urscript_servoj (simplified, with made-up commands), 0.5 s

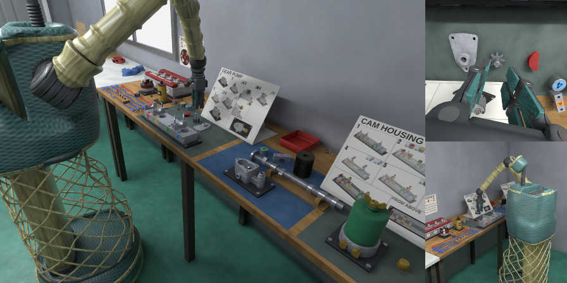R joints 133 7 32 107 -44 -41 59, 690 -2 106, 0 1 -100, 8 100 1, 30. Torso joints 653. Base. Camera 124 -1226 641, 41 76 -49, 89 -46 2
servoj([2.3136, 0.1228, 0.5648, 1.8604, -0.7625, -0.7243, 1.0272])
rq_move(186)
set_torso([0.653])
set_base([0.000, 0.000, 0.0000])

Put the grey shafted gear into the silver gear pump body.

servoj([2.2806, 0.1042, 0.5461, 1.8560, -0.7844, -0.6786, 1.0483])
set_base([0.000, 0.000, 0.0003])
